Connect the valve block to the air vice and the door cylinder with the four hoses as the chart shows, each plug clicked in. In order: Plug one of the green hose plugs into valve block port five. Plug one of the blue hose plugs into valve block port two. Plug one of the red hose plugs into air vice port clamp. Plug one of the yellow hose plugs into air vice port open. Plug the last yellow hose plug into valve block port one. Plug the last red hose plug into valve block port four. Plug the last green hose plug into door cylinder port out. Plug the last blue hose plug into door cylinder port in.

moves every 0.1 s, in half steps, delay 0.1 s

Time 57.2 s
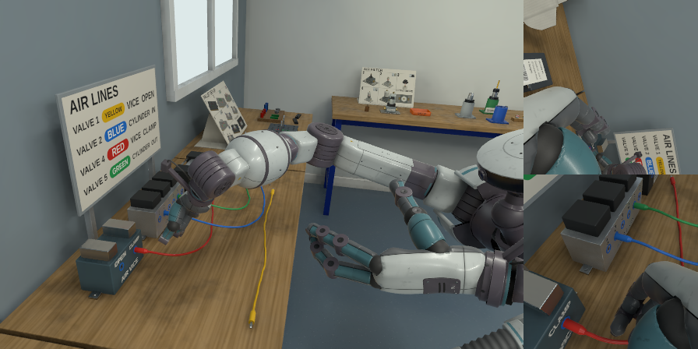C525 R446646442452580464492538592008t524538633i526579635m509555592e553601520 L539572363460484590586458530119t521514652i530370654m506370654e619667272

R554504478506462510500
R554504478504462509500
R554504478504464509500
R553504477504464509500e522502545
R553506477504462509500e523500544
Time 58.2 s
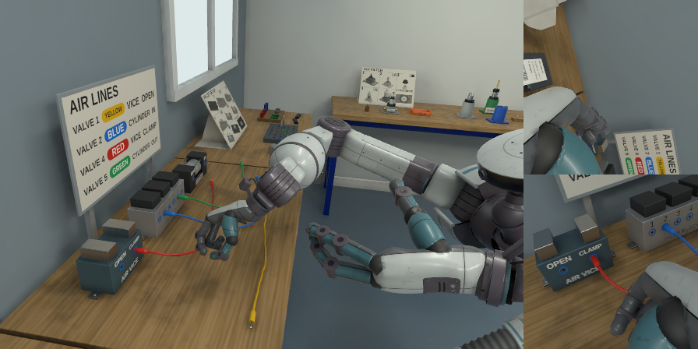C525 R476648429470577444428520567008t524538633i526579635m509555592e565603544 L539572363460484590586458530119t521514652i530370654m506370654e619667272

R553504477504464509500
R551504476504464509500e522504529
R551506476504462509500
R551510476504464509500
R545522478505466507500
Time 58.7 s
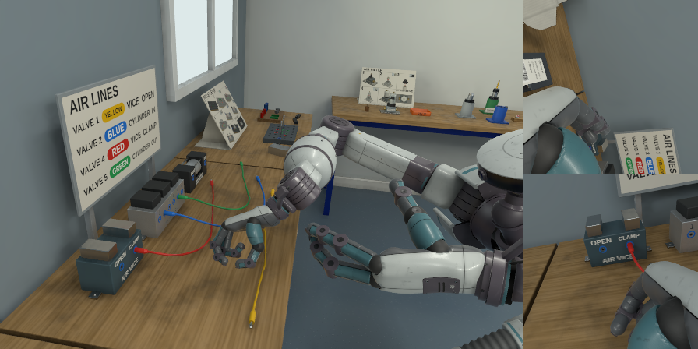C525 R491650422482578440408509539008t524538633i526579635m509555592e570605552 L539572363460484590585458530119t521514652i530370654m506370654e619667272

R541534477505466507500
R535542479502470508500
R529546482501476505500e505522512
R520538486502482504500e502514508
R512526491501488503500e501508503
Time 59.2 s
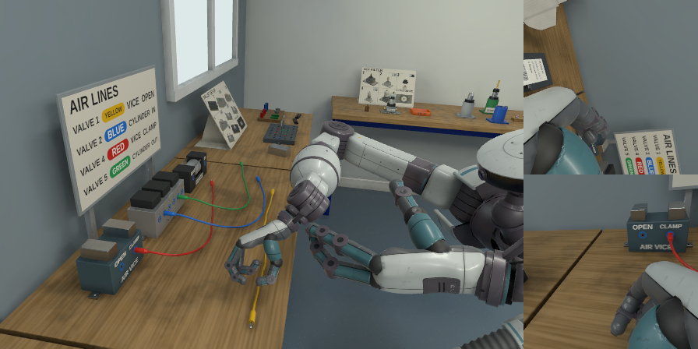C525 R502659416493579440401502513008t524538633i526579635m509555592e571610554 L539572363460484590585458530119t521514652i530370654m506370654e619666272

R505516496e501508505
hold
hold
R500500500500500500500
hold
R499506490
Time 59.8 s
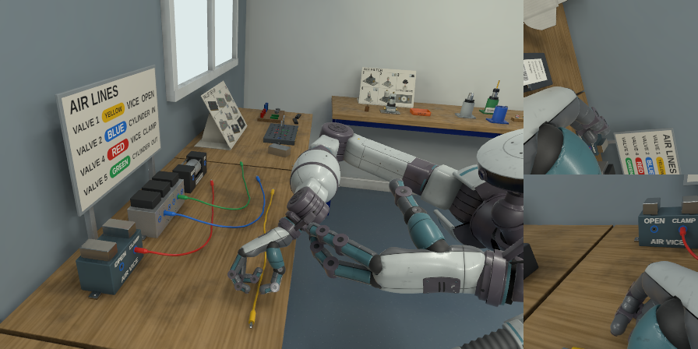C525 R503662416495579440400500509008t524538633i526579635m509555592e571611555 L539572363460484590585458530119t521514652i530370654m506370654e619667272

R498512476
R494522462
R495532453
R497532461
R497524477
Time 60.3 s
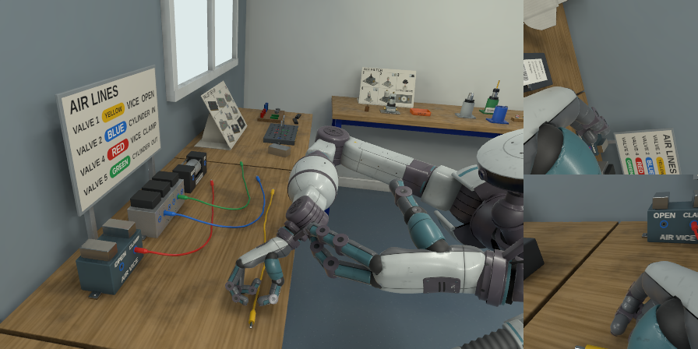C525 R502668407495580440400501509008t524538633i526579635m509555592e565615547 L539572363460484590585458530119t521514652i530370654m506370654e619666272

R500512493
R501504498
hold
R500500500
hold
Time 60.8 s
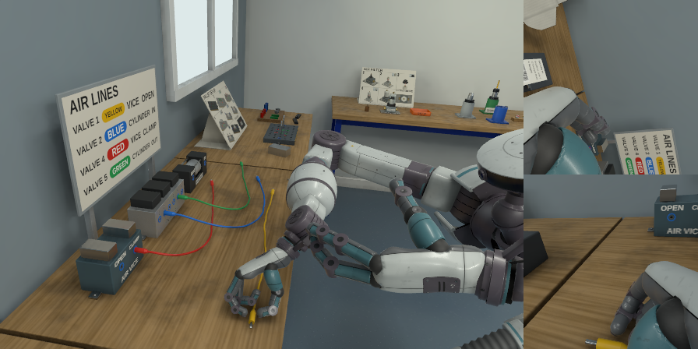C525 R502670405495579440400501509008t524538633i526579635m509555592e564616546 L539572363460484590585458530119t521514652i530370654m506370654e619667272

R497502501
R497506501
R497506501
R500506500e500496500
hold
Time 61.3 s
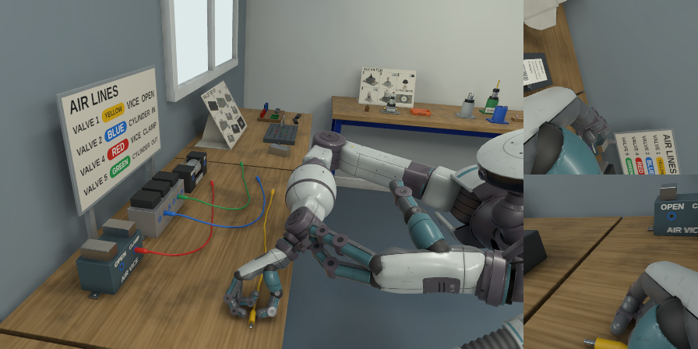C525 R501671405495579439400501509008t524538633i526579635m509555592e564616546 L539572363460484590585458530119t521514652i530370654m506370654e619667272

hold
Rt500500501i500499500
Rt500504500i501496500
Ri501495500
Rt500504500i501495500
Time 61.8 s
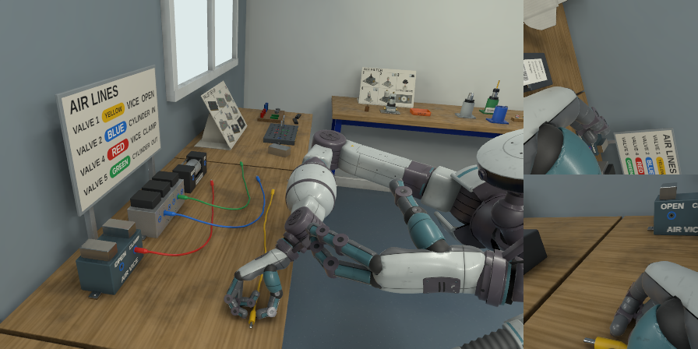C525 R502671405495579440400501509004t525541633i527575635m509555592e564616546 L539572363460484590585458530119t521514652i530370654m506370654e619667272

Ri500495500
Rt499498500i500495500
Rt500504498i501494497m500500499
Rt501514494i502487493m500500496
Rt502518492i503485491
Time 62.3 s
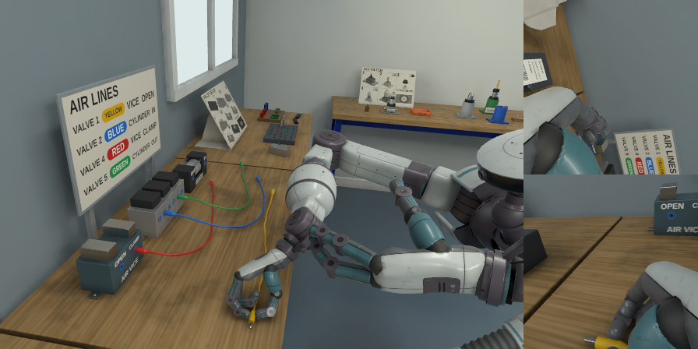C525 R502671405495579440400501509000t524542632i527570635m509555591e564616546 L539572363460484590585458530119t521514652i530370654m506370654e619667272

Rt501513495i502489494m500500496
Rt502509496i502491495m500500496
Rt502510496m500500496
Ri502490495m500500496
Rt501509496i501491495m500500496
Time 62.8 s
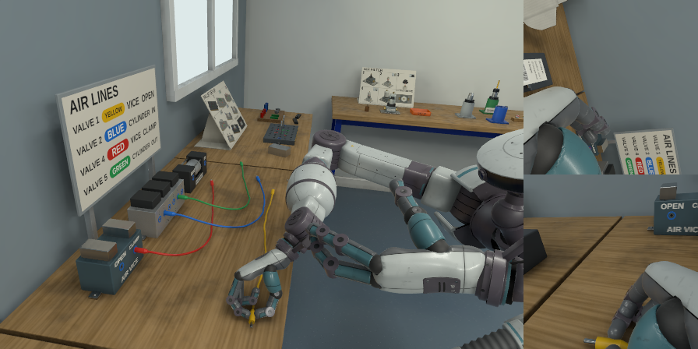C525 R502671405495580440400501509000t524543633i527570635m509555584e564616546 L539572363460484590585458530119t521514652i530370654m506370654e619667272

R500494500500502500500m500500496
R499484502500504500500m500500496
R500466504498510499500m500501497
R501448505498516496500
R502436508496520495500e503462495
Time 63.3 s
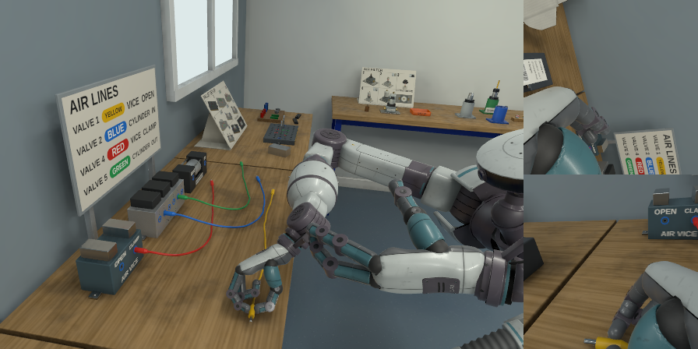C525 R501664406491579439401502517000t524543633i527570635m509556579e564613546 L539572363460484590585458530119t521514652i530370654m506370654e619667272

R499430509496524495500t502511495i502489494
R488438512495526493500t502513494i502487493
R477458512496528491500t503515493i503485492
R462476513496532491500t503517491i504484490
R450490515495536493500t503519490i504482488
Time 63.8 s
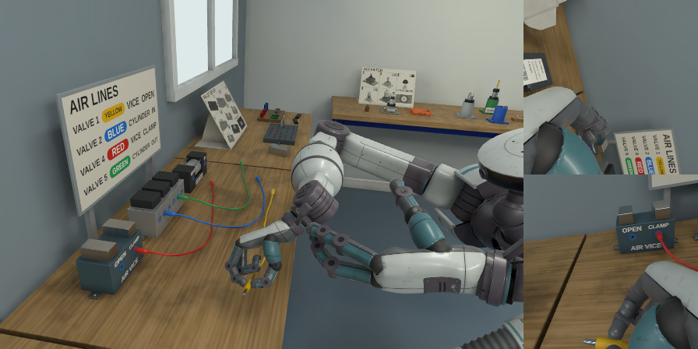C525 R496650409481577439409510541000t524543633i527570636m509556579e563606542 L539572363460484590585458530119t521514652i530370654m506370654e619666272

R445496514493536492500t503520490i504481488e483490469
R444500516494536490500
R444500516494536490500t504520489
R444502516495536493500
R444502516495536493500
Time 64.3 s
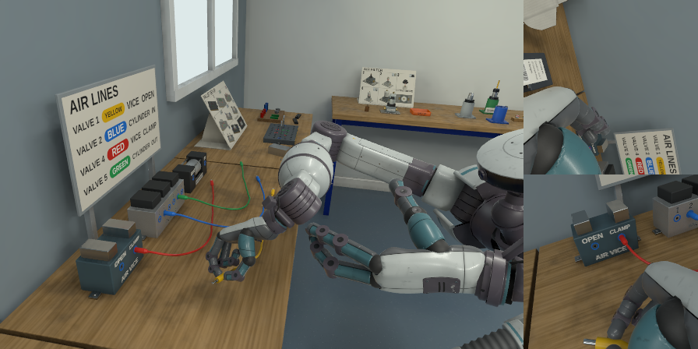C525 R481650414467575443429521568000t524544633i528570636m509556579e559605534 L539572363460484590585458530119t521514652i530370654m506370654e619666272

R444500516493538492500
R444500513493538492500
R444500513496536491500e480494451
R444500513496536491500e481492449
R444500516493536492500e481496449
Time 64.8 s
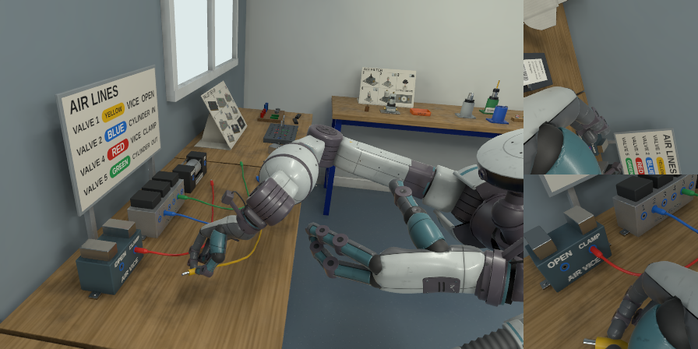C525 R465650419456575452458530586000t524544633i528570636m509556579e553604522 L539572363460484590585458530119t521514652i530370654m506370654e619666272

R444502516493536492500
R443498515495538493500
R444500513495538493500
R444500513493536492500
R444504513493534492500
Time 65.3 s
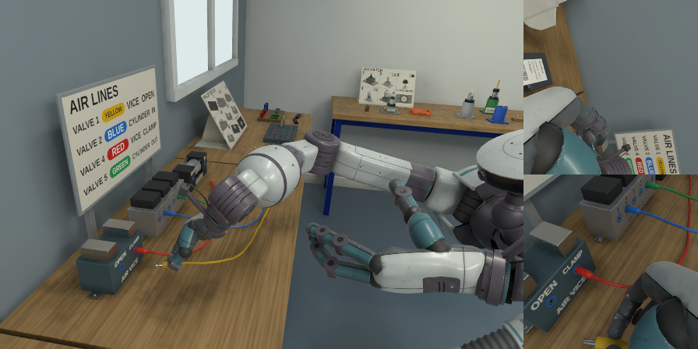C525 R449650424448577463492539592000t524544633i528570636m509556579e548605507 L539572363460484590585458530119t521514652i530370654m506370654e619666272

R445508514495534493500
R449516512497530494500
R453524510499524495500
R459530506498518496500
R467532504498512499500
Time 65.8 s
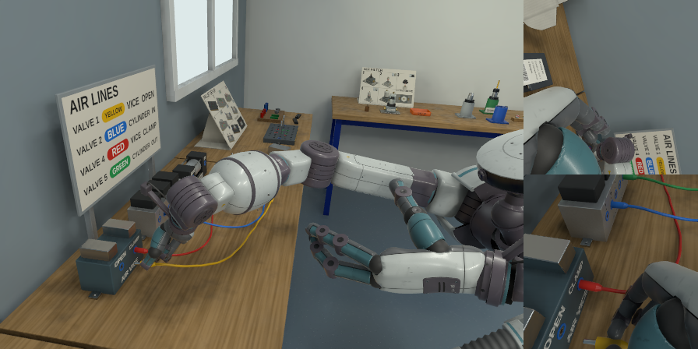C525 R435655428445579474518542589000t524544633i528570636m509556579e545609491 L539572363460484590585458530119t521514652i530370654m506370654e619666272

R477526503500508500500
R487516502t504519490
R496508500t503517491i503483489
Rt503513494i502487492m500500499
R499500502t502509496i501491495m500500498
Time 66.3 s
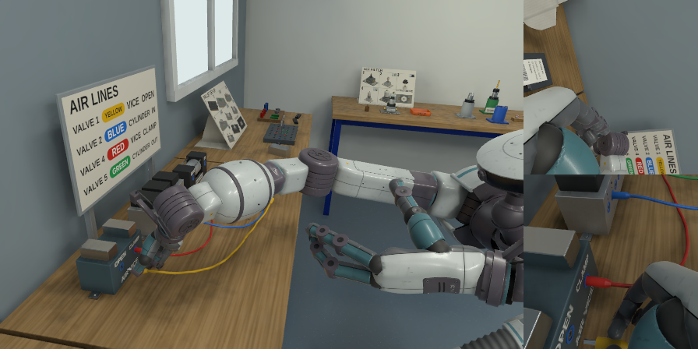C525 R432659428444579475521542588000t524544633i527570636m509556579e544611487 L539572363460484590585458530119t521514652i530370654m506370654e619667272

Rm500500499
hold
hold
hold
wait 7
R495500501499506502500
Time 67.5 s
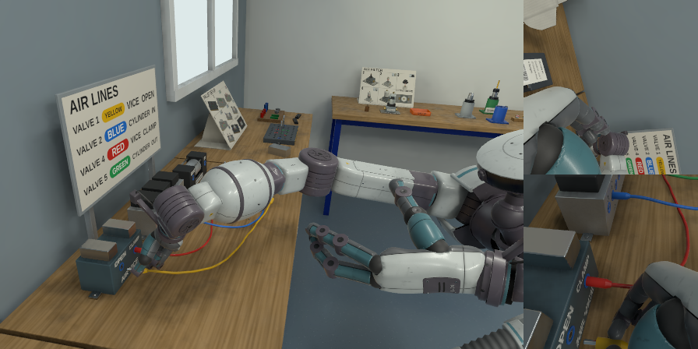C525 R432659428444579475521542588000t523544633i527570636m509556577e544611487 L539572363460484590585458530119t521514652i530370654m506370654e619667272

R489500503500510504500
R487502502501510505500
R487500502502510504500
R493500500501506503500
hold
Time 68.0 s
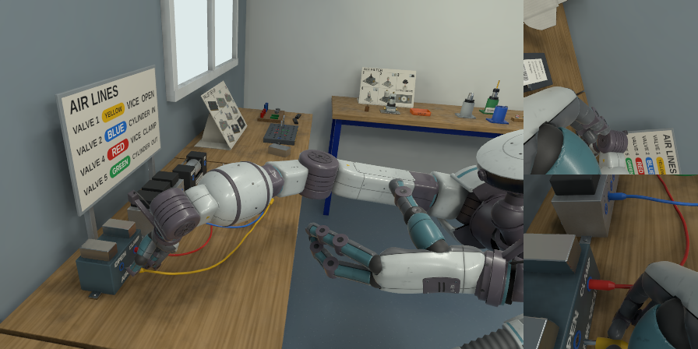C525 R429659429440578480526542587000t523544633i527570636m509556577e544612482 L539572363460484590585458530119t521514652i530370654m506370654e619667272

hold
hold
hold
hold
hold
hold
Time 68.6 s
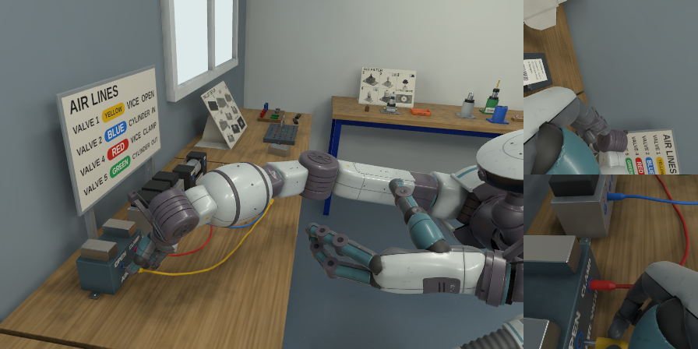C525 R429659429440577480526542587000t523544633i527570636m509556577e544612483 L539572363460484590585458530119t521514652i530370654m506370654e619667272

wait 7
R497498501502502501500
R496498502
R495500501
R492500502
R490500501
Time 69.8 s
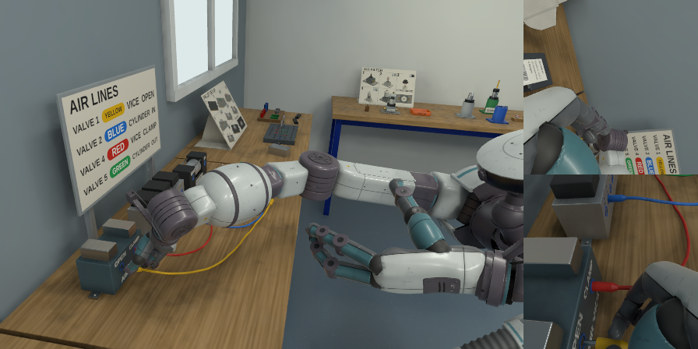C525 R427659430439577481527542587000t523544633i527570636m509556577e544612481 L539572363460484590585458530119t521514652i530370654m506370654e619667272

R490500501
Rt504509496i502490494m500500501
hold
R497500501499500502500t504512494i503488493
Rt504514493i503487492
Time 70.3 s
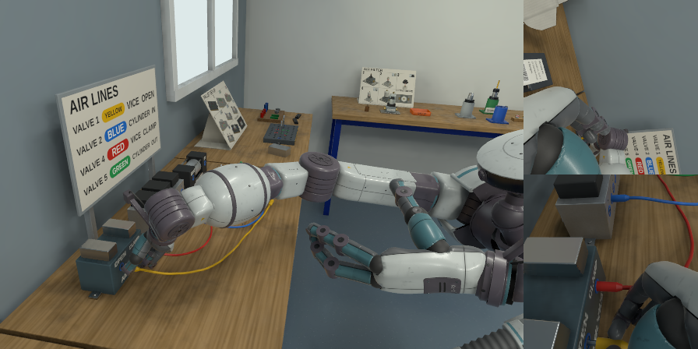C525 R426659429439577481526542587000t524543633i528570636m509556578e544612480 L539572363460484590585458530119t521514652i530370654m506370654e619667272

R500500500500500500500t504516492i503485490
Rt504518491i502482489
Ri503483489
hold
hold
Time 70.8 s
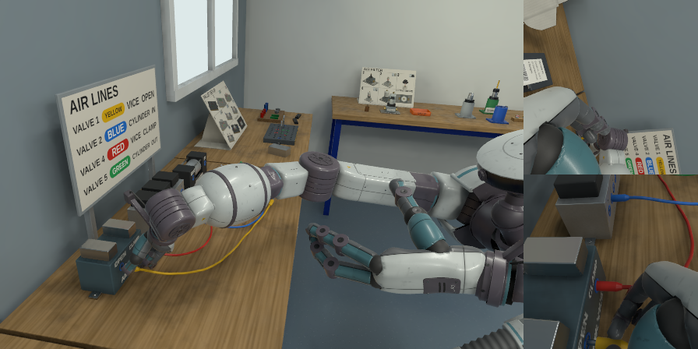C525 R426659429439577481526542587000t524544633i528570636m509556578e544612480 L539572363460484590585458530119t521514652i530370654m506370654e619667272

hold
Ri503482488
R495500501t504520489i503481487
R491500504
R488502505
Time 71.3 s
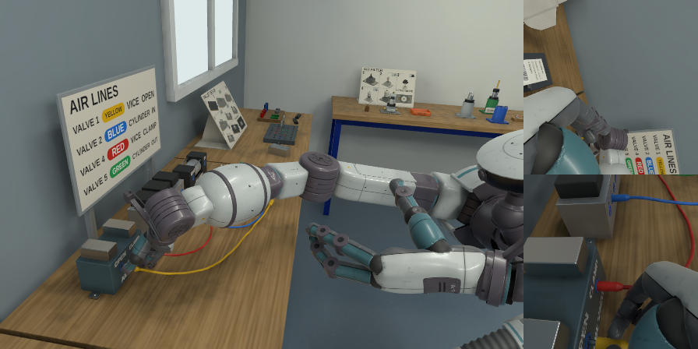C525 R426658430439577481526542587000t523544633i528570636m509556578e544612480 L539572363460484590585458530119t521514652i530370654m506370654e619667272

R486502504
R485502503
R484500504
R483502506
R481504505
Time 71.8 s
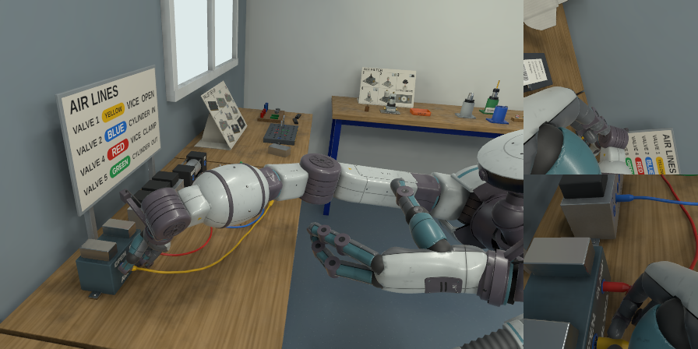C525 R424658430439577481526542587000t522544632i528571636m509556578e544613477 L539572363460484590586458530119t521514652i530370654m506370654e619667272

R478504506
R481502505
R477502508
R477502508t506518491
hold
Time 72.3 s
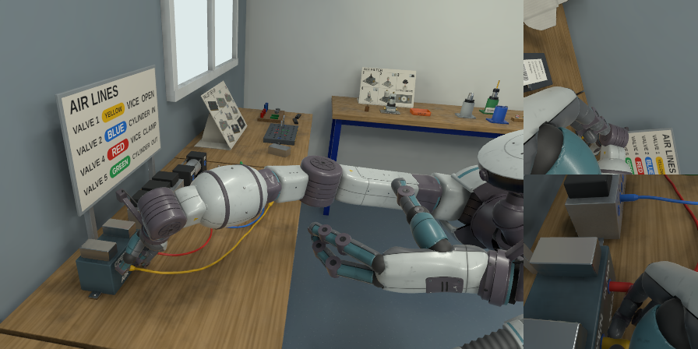C525 R422658430439577481526542587000t520545632i527572636m509556578e544613473 L539571363460484590586458530119t521514652i530370654m506370654e619667272

R497504501
hold
hold
hold
hold
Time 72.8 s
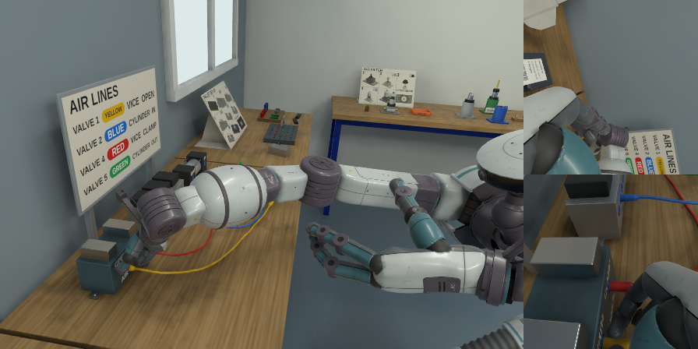C525 R422658430439577481526542587000t521545632i528571636m509556578e544613474 L539572363460484590586458530119t521514652i530370654m506370654e619667272

hold
R498502503
R502502504
R503502502
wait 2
R500500500
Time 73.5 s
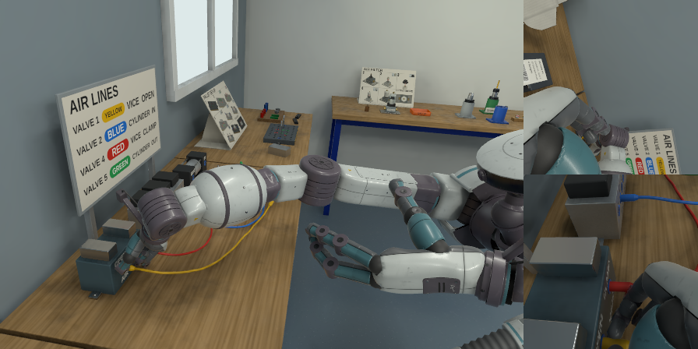C525 R422658430439577481526542587000t522544632i528571636m509556578e544613475 L539572363460484590585458530119t521514652i530370654m506370654e619667272

hold
hold
hold
R500500500
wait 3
Rt503514493i502486492
Rt501504498i501496498
Rt500499500i500501500
hold
Rt500499500i500501500
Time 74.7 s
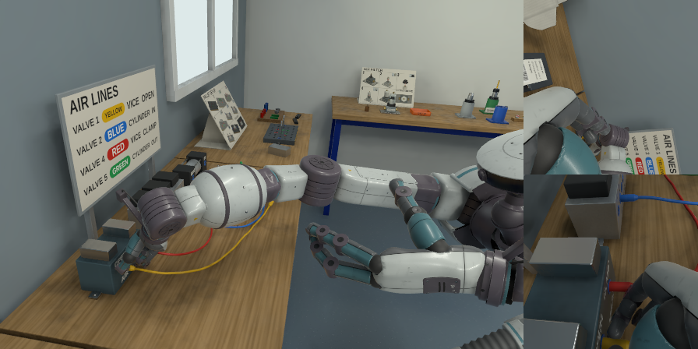C525 R422658430439577481526542587000t521543632i528572636m509556578e544613475 L539572363460484590585458530119t521514652i530370654m506370654e619667272

Rt500499500i500501500
Rt501496500i500504500
Rt501495500i500505499
Rt500497500
Rt499500500
R501500503i499503501
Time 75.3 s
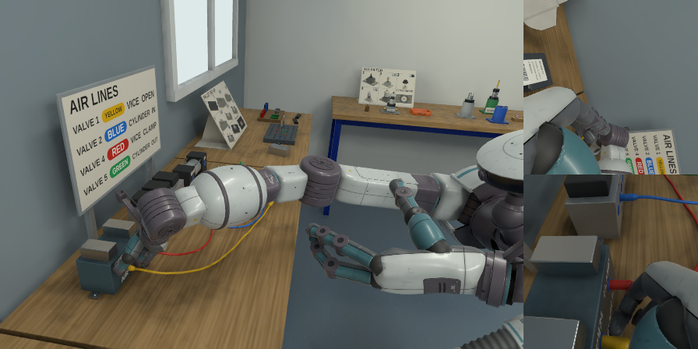C525 R422658430439577481526542587006t522539632i528576635m509556578e544613474 L539572363460484590585458530119t521514652i530370654m506370654e619667272

R506494506t500501500
R511486509
R522472513500498500500
R533460515502496501500i500499500m500500502
R547452527501492503500t502500501m500499507
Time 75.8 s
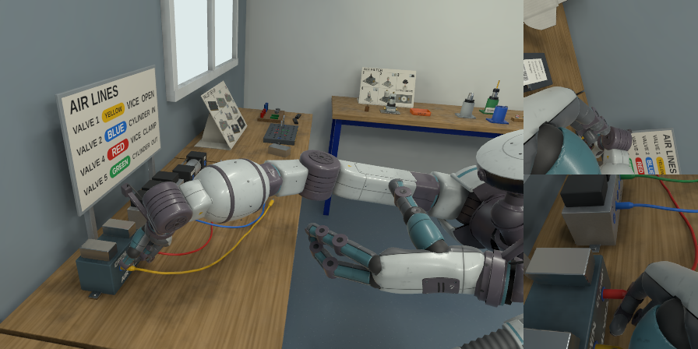C525 R427653432438577482525541587007t522540632i527578636m509556579e544609483 L538572363460484590586458530119t521514652i530370654m506370654e619667272

R557452540503486502500t502499501m500498509
R566456557505480503500m500498509
R571458565505476503500i499501499m500500507
R574460568505476503500t501499500
R574460568507476504500m499501503
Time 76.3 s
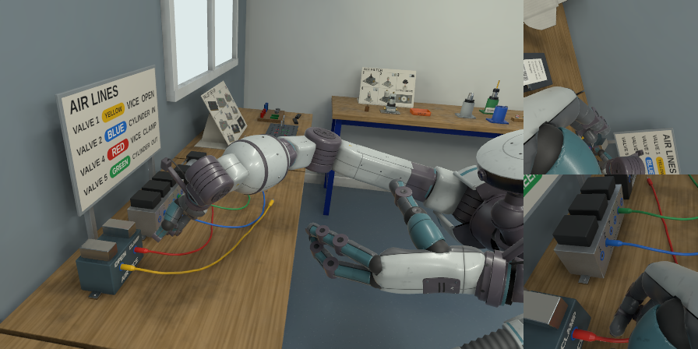C525 R445641446439575474508538592007t524539633i526578635m509554591e552602516 L539572363460484590586458530119t521514652i530370654m506370654e619667272

R574462568508476502500
R574462568506474501500t500499500m500500501
R575462569506474501500
R575460569507476504500
R574460568507476504500e570490594
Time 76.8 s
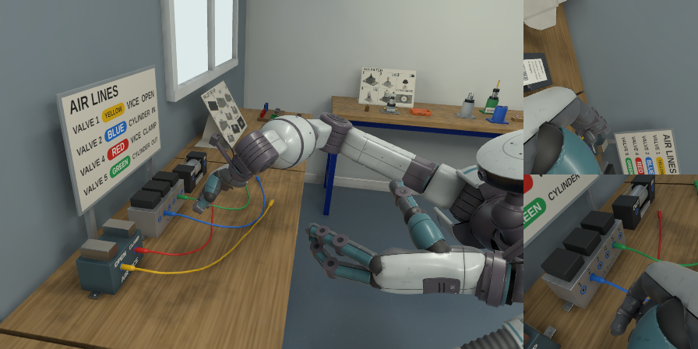C525 R465631464442574466485531594008t524538633i526578635m509555593e568599546 L539572363460484590586458530119t521514652i530370654m506370654e619667272

R574462568507474504500e577494594
R574460568507474504500e580498588
R574460568508476502500
R574462568508476502500
R574462568507476504500e583532576
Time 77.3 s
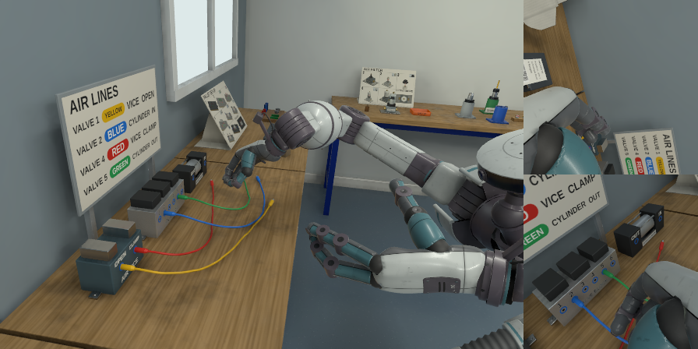C525 R484621480447574459465524590008t524538633i526578635m509555593e585598565 L539572363460484590586458530119t521514652i530370654m506370654e619667272

R574462568507474504500e585542573
R574462568507474504500e587536565
R572462567507476504500e585536556
R573462566507476504500e587540553
R572462567507476504500e591532546
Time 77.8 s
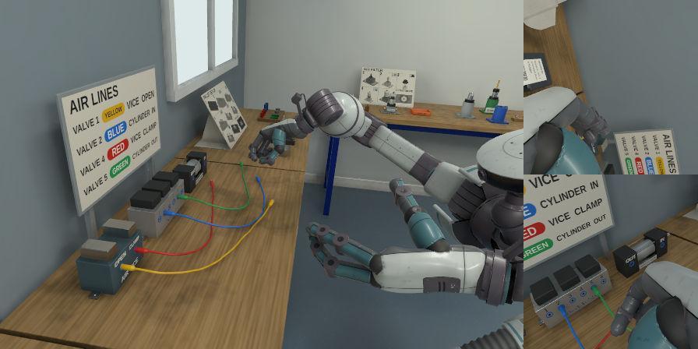C525 R506610500454575453442515580008t524538633i526578635m509555593e613610587 L539572363460484590585458530119t521514652i530370654m506370654e619667272

R572460567505476503500e595530544
R574462568505476503500e590534536
R574462568507474504500
R572462567507474504500
R572460567507476504500
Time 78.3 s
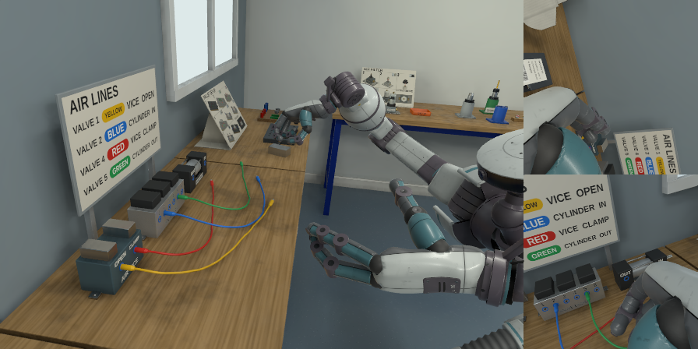C525 R527599518462577448425507565008t524538633i526578635m509555593e638618596 L539572363460484590586458530119t521514652i530370654m506370654e619667272

R573460566507476504500
R571462565505476503500
R564466558505478503500
R551472548505482503500
R535482532503488502500
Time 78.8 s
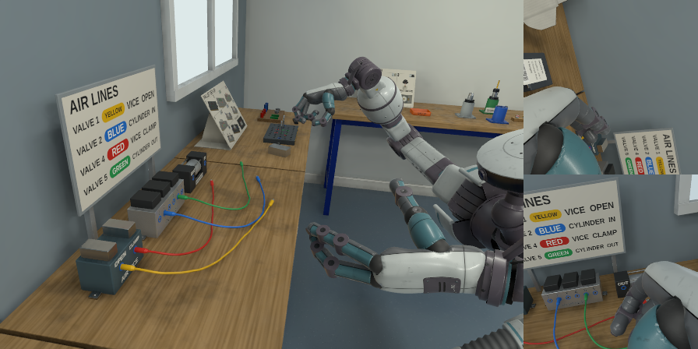C525 R545589534470578446413500549008t524538633i526578635m509555593e657624599 L539572363460484590586458530119t521514652i530370654m506370654e619667272

R521488519502492501500
R508496509
hold
hold
hold
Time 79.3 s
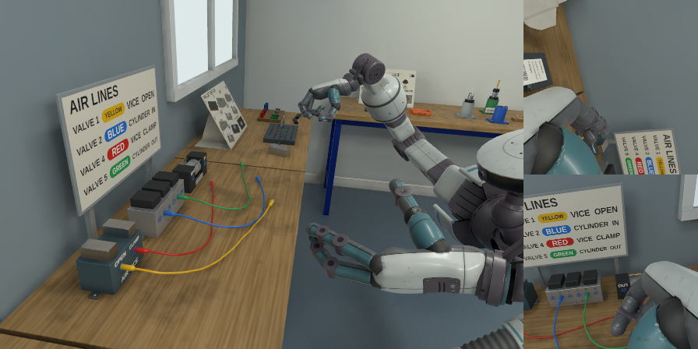C525 R548588537471579445411500546008t524538633i526578635m509555593e659625599 L539572363460484590585458530119t521514652i530370654m506370654e619667272

hold
B501497497
B502492493
B504487488
R499502506 B506482484
B507478480
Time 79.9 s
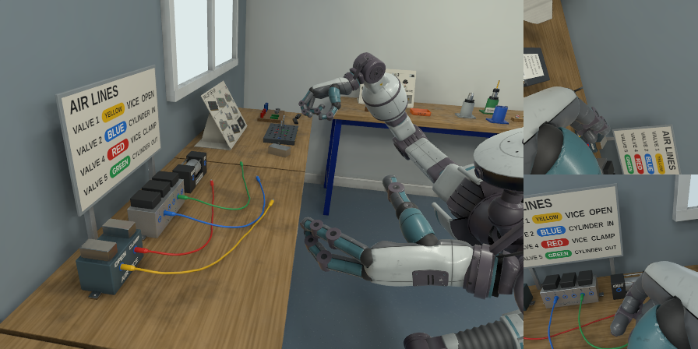C525 R549588544470579446412500548008t524538633i526578635m509555593e663625605 L536572370463484591586458528119t521514652i530370654m506370654e612667280

B508474477
B509471474
B510468471
B511465469
B511463468
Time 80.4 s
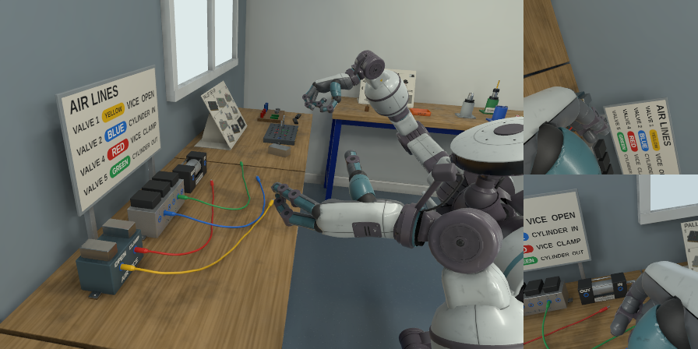C525 R555588569466579449417500556008t524538633i526578635m509555593e672625619 L526572398471484594588458520119t521514652i530370654m506370654e596667299

B511463467
B511463467
B511464468
B510465469
B510467470
